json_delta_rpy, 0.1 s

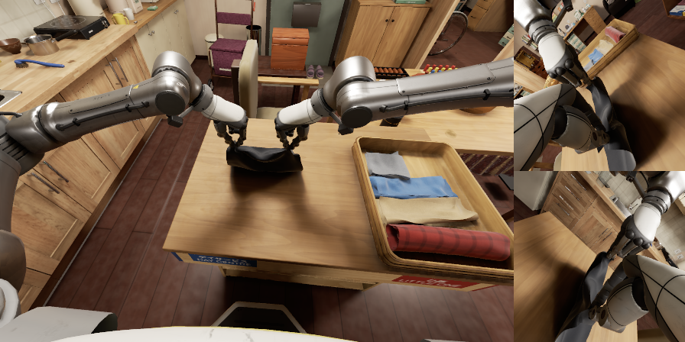R 572 -53 157, 16 -1 -99, 7 100 0, 0, tips 17 39 134, 19 51 134, 7 49 68, -11 47 60. L 571 101 158, 15 1 -99, -8 100 0, 0, tips 18 -45 135, 18 -61 135, 7 -49 68, -11 -47 61. Base. Camera 132 5 573, 63 4 -78, 7 -100 0

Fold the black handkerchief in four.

{"right": {"position": {"x": -3.0, "y": -0.6, "z": -2.6}, "rotation": {"roll": 0.2, "pitch": 0.2, "yaw": 0.1}}, "left": {"position": {"x": -2.8, "y": 0.3, "z": -2.7}, "rotation": {"roll": 0.0, "pitch": 0.3, "yaw": 0.1}}}
